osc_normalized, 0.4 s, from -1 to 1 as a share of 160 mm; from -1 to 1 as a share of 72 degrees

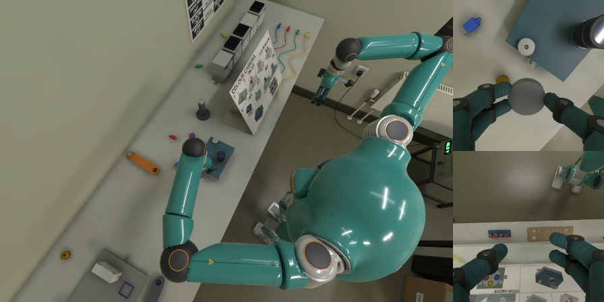R 300 -355 241, -1 0 -100, -25 97 1, 49, tips 0 -34 145, 12 33 147, -12 32 147. L 476 201 149, -1 0 -100, -71 -70 1, 36, tips 0 26 144, 12 -27 146, -12 -27 146. Base. Camera 250 337 969, 24 -31 -92, -77 -64 2

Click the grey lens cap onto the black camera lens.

[0.000, 0.000, 0.000, 0.000, 0.000, 0.000, 0.21, 0.000, 0.000, 0.000, 0.000, 0.000, 0.000, 0.000, 0.000, 0.000, -0.078, -0.549, 0.151, -0.003, -0.005, -0.014, 0.67, 0.000, 0.000, 0.000, 0.000, 0.000, 0.000, 0.000, 0.000, 0.000, 0.000, 0.000, 0.000]
